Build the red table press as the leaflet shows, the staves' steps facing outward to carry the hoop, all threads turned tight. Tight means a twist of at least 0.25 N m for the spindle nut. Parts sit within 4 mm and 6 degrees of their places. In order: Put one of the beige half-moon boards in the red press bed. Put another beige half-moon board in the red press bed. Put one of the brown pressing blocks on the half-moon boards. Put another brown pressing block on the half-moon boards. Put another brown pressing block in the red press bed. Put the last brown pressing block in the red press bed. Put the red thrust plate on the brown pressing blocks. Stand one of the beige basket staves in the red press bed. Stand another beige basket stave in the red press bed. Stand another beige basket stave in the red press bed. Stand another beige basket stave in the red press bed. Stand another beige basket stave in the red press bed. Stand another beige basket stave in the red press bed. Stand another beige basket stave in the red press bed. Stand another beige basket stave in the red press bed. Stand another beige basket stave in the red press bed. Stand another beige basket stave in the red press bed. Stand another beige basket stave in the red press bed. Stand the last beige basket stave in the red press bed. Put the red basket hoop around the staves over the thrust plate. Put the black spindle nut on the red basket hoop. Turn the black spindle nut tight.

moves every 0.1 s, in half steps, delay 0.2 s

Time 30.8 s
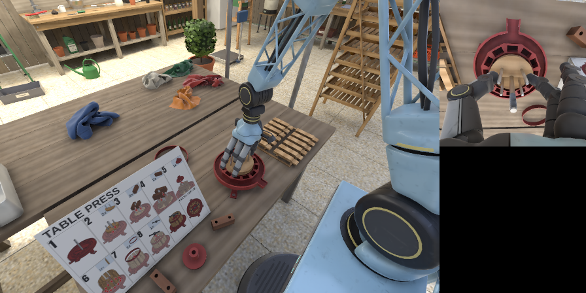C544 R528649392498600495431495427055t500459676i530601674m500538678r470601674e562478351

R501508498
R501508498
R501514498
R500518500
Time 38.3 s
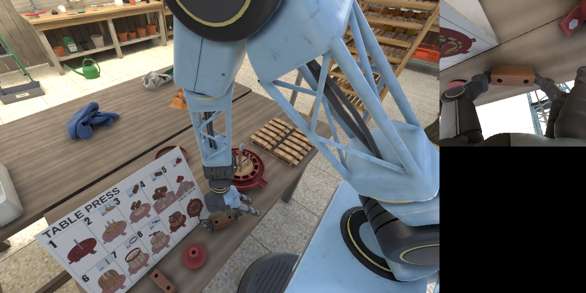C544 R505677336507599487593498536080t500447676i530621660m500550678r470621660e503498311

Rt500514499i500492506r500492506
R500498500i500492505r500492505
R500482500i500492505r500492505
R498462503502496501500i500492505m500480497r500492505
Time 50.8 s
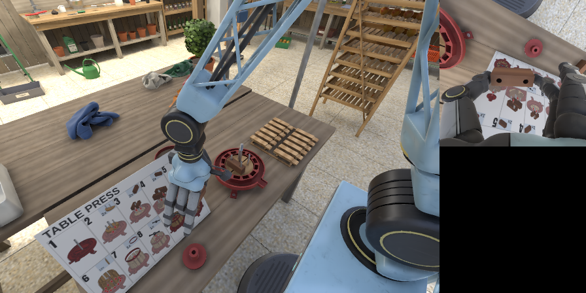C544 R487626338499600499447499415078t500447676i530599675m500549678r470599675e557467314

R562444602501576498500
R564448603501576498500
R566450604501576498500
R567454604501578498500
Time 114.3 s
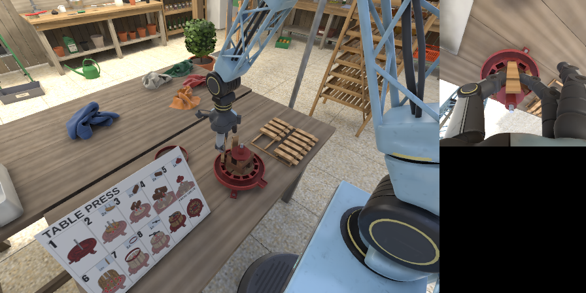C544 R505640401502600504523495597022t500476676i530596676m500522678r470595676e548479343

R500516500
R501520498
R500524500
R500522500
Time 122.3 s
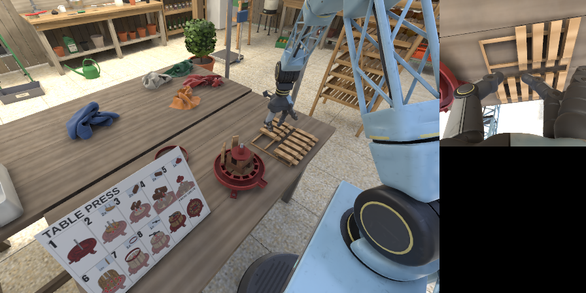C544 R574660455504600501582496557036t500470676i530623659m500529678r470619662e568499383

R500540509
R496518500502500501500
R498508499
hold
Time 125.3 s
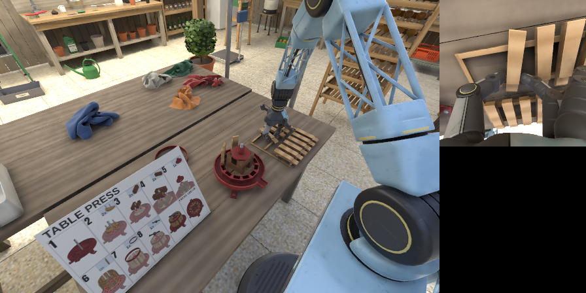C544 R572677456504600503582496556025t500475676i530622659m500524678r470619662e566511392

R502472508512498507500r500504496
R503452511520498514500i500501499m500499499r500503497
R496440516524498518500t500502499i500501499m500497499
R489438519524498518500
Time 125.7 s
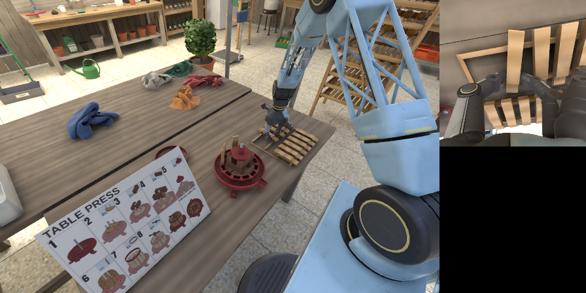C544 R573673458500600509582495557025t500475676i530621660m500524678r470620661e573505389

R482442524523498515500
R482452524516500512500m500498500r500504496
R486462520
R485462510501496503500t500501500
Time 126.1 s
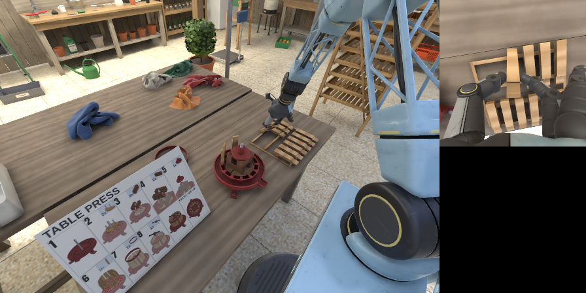C544 R570660463488596526582494557024t500476676i530620662m500523678r470618663e586496382

R484452496497488501500
R474434476493470496500e506464460
R455424454489446491500e502458451
R438420440486428488500
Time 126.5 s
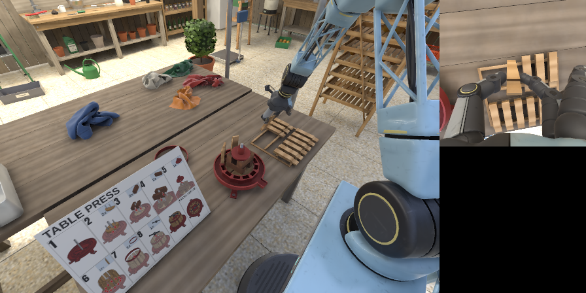C544 R566650463486596525578495562025t500475676i530620662m500524678r470617664e587490376

R427420429486420485500
R424424423487418481500
R423428417490418481500
R424432411494426483500
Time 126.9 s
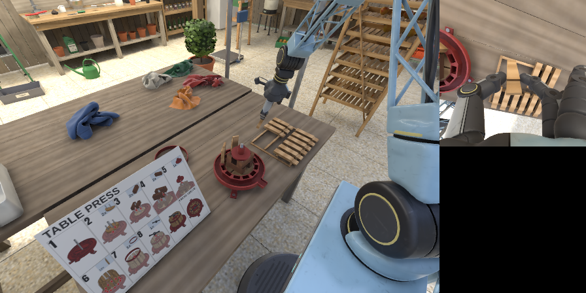C544 R553633449486599509534496594025t500475676i530620662m500523678r470617664e584481363

R427436406494436485500
R426440403497448489500
R423444404498460495500
R420452402499466497500
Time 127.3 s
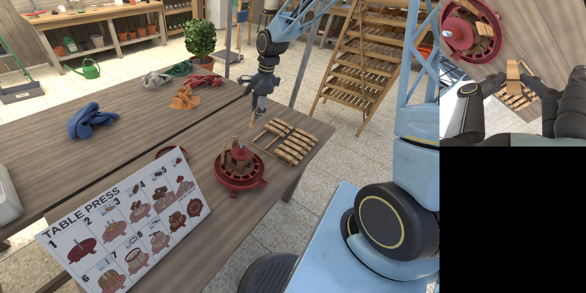C544 R537618429496600501482498598025t500475676i530620662m500523678r470617664e578473348

R421462400498464499500
R428486395500460500500e497484452
R439516388500456500500e497490464
R455550392502456501500
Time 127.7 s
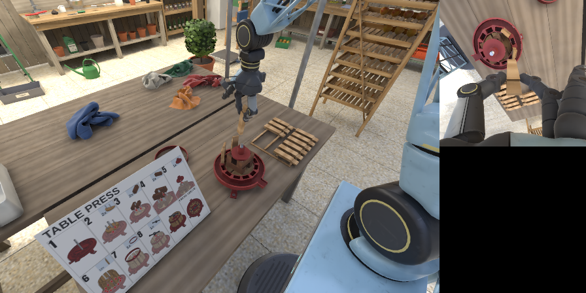C544 R520609408498600502456498590025t500475676i530620662m500523678r470617664e577468334

R469580404502460501500
R483596428501470503500
R492600457499482502500
R497584480499492502500
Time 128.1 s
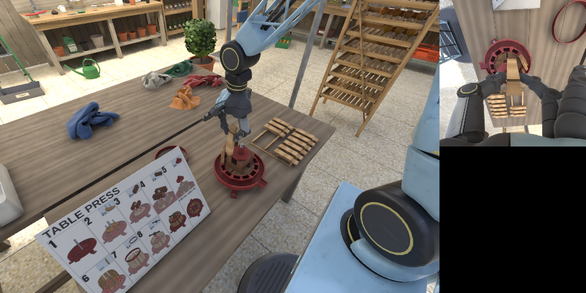C544 R511622386498600503430496571025t500475676i530620662m500523678r470617664e572469334

R498556492
R501528498
R501512498
hold
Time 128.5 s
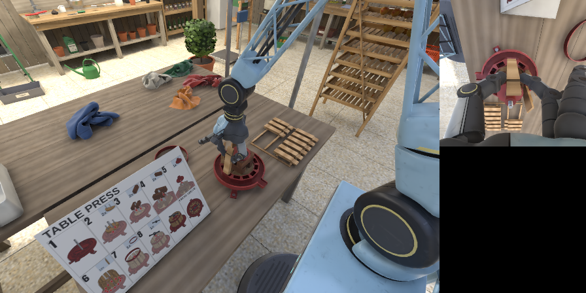C544 R511638382497600503426496567025t500475676i530619662m500523678r470616664e566473343

hold
R502500501
hold
hold
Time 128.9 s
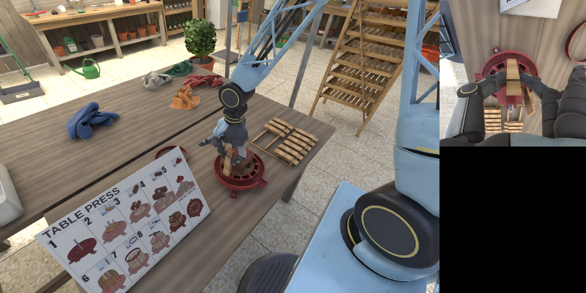C544 R511639382496600503426495568025t500475676i530619662m500523678r470616664e566473343

Rt500504499i500502498m500493498r500505496
Rt500506498i500498502m500490497r500501499
Ri500495504r500497502
Rt500507498i500493505m500491497r500493505
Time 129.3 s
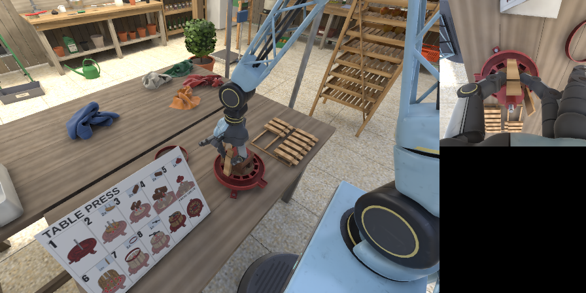C544 R511639382496600503426495568023t500476676i530619662m500522678r470618663e566473343

Ri500493505r500492506
Ri500494504r500492505
Ri500493504r500492505
R500500500501500498500
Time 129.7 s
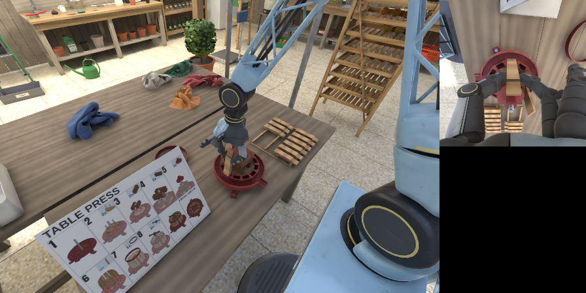C544 R511639382496600503426495568022t500476676i530611668m500522678r470610669e566473343

R500500500504500497500i500494504r500493504
R500502500505502496500i500493504
R498502499505502496500
R497502501506502494500i500498501r500497501
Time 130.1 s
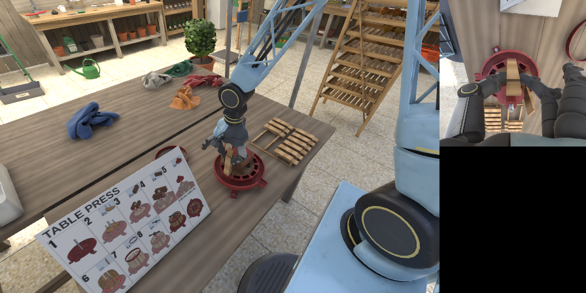C544 R511639382498600504427495568022t500476676i530604672m500522678r470603673e564473342

R500502500507502495500i500498500
R500502500506500497500r500497501
R500502500505500496500i500498501r500496501
Ri500496502
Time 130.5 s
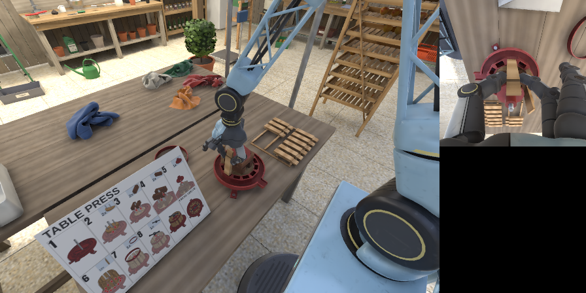C544 R511640382501600509427495569022t500476676i530599675m500522678r470598675e560473340

R500502500502502497500
hold
R500502500
R500504500
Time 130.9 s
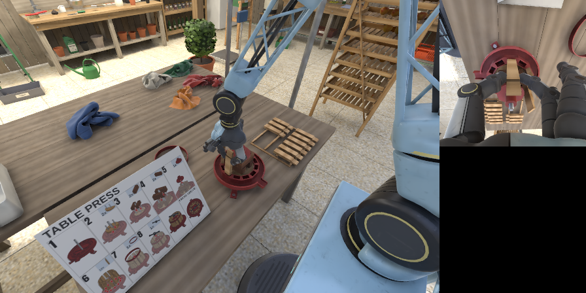C544 R511640382504599511428495569022t500476676i530595676m500522678r470594676e558473339

R500506500
R500506500
R501508498
R501514498
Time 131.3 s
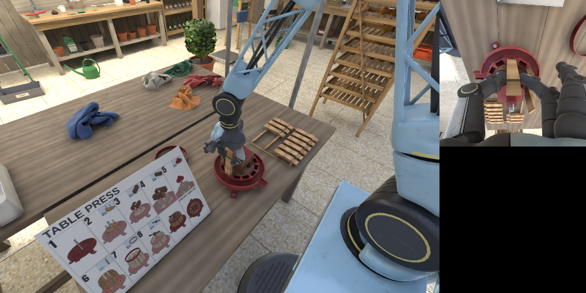C544 R511641382504599511428496569022t500476676i530595677m500522678r470594676e558474340

R500520500
R500520500
R500518500
R500514500
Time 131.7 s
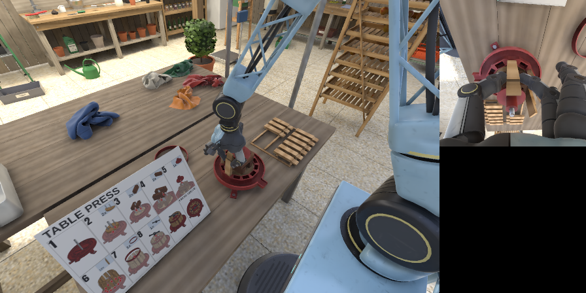C544 R511645382504599511428496569022t500476676i530595677m500522678r470594676e555476342

R500510500
hold
hold
hold
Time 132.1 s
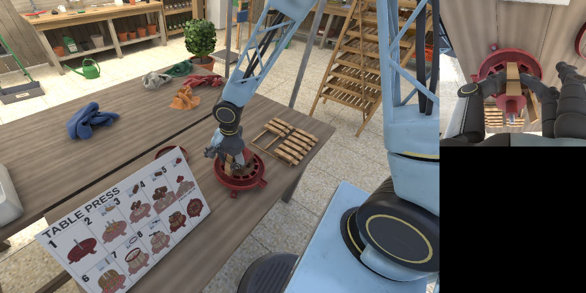C544 R511647382504599511428496569022t500476676i530595677m500522678r470594676e553477343

Rt500504499m500493498
R500500500t500501499m500498499
Rt500499500m500501500
hold
Rt500499500m500501500
R500498500t500499500
R500490500t500496500i500502499m500503500r500502499
R500480500t500494500i500511494m500505500r500511495
R500462500t500495500i500518490m500504500r500520489
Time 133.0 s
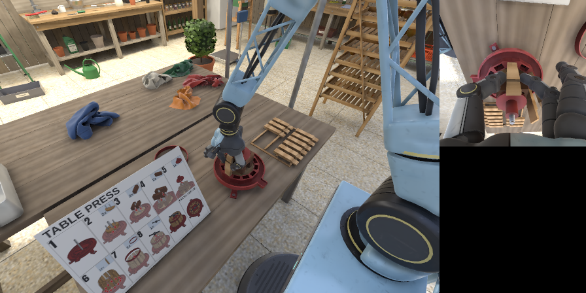C544 R511647382504599511428496569026t500474676i530595677m500524678r470594676e554476343

R500452500i500520488
R500468500t500499500i500518488r500515490
R500490500i500512491r500512491
R500500500500500500500i500507494r500509493
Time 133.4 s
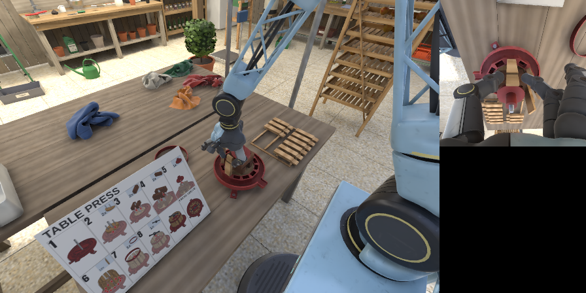C544 R511639382504599511428495569036t500469676i530614666m500528678r470613666e559473338

Ri500504497
R502496501r500503498
R505486507500504500500
R514468515499512502500
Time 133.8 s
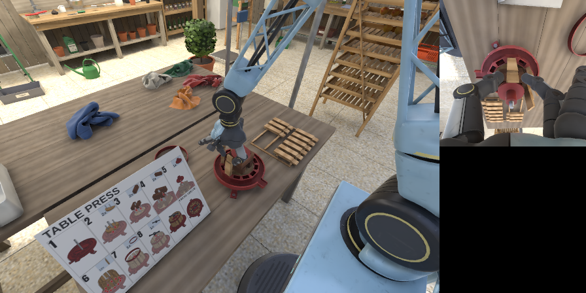C544 R511638382504599511428495569036t500469676i530624658m500528678r470623658e560472338

R528440527496520503500i500501498
R541422541494524503500r500502498
R553430560491526504500i500503497
R563456572491526504500i500503497
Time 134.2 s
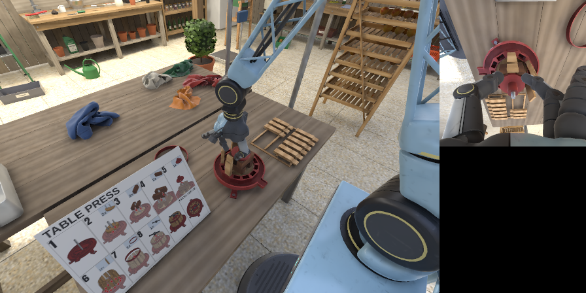C544 R515629386503600509436495577036t500469676i530622660m500528678r470623659e569468332

R567494586494528503500i500503497e528510541
R570528592495532502500i500503497
R572548593497534501500i500503497
R571554590500536500500i500503497
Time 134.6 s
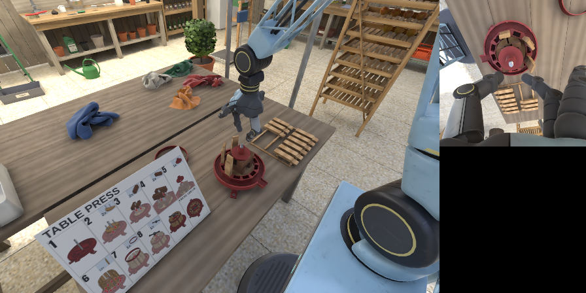C544 R531624405501600502456499590036t500469676i530619662m500528678r470623659e575470339

R573552587502538501500
R577548587502540501500i500503497
R582542587503544499500i500503497
R583538588503552499500i500503497
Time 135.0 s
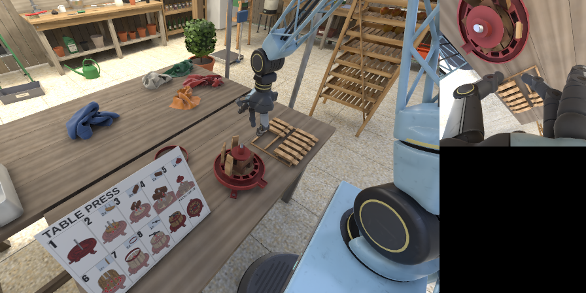C544 R545634422501600500480500598036t500469676i530618663m500528678r470623659e576478356

R580540586504558500500i500504496
R580544586504564500500
R575552586505570498500i500506495
R569558585505574498500e493558570
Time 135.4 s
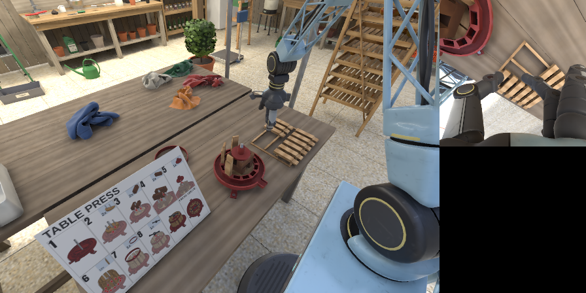C544 R563643442501600501521499598036t500469676i530615665m500528678r470623659e578486370

R561564580505572498500e492564571
R556568573504568497500i500505496e487566568
R541568553504552497500i500505496
R524562534504532497500i500505496
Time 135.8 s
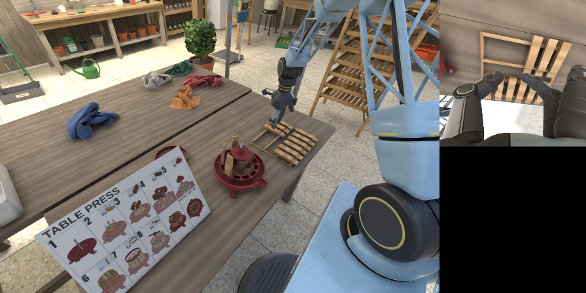C544 R578656460502600501568498573036t500469676i530618663m500529678r470623659e577500386

R511546518504516497500i500504496
R500530504
R498516499
R499506497
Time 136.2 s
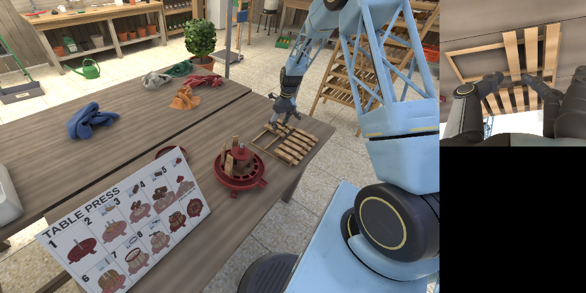C544 R583668467504600501583496556036t500469676i530623659m500529678r470623659e575509393

R500502500
hold
hold
hold
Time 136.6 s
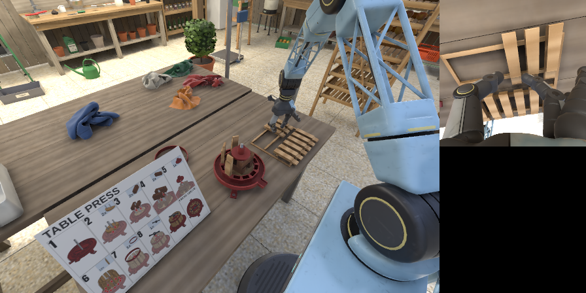C544 R582669467504600502583495556036t500469676i530624657m500529678r470623659e575510393

R500514500
R502528501
R502526501
R498514499
R492504493
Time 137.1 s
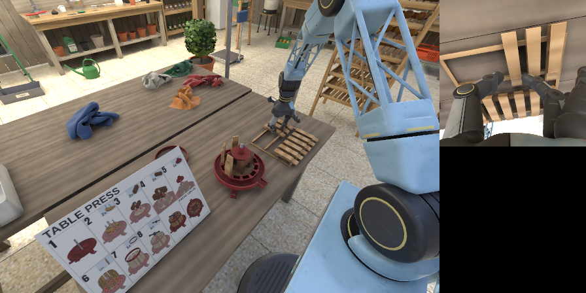C544 R583673467504600502583495556036t500469676i530624657m500529678r470623659e575512395

R490502490
R488500489
R491500488
R494506494
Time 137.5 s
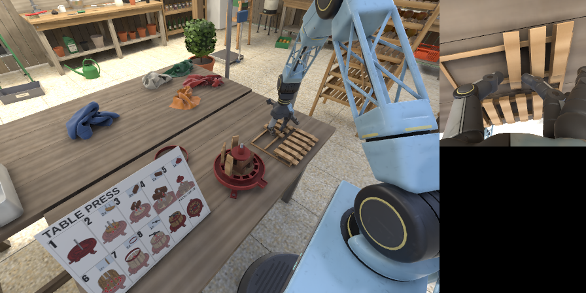C544 R581674465504600502583495556036t500469676i530624657m500529678r470623659e573512395

R500510500
R503512504
R502512501
R500508500
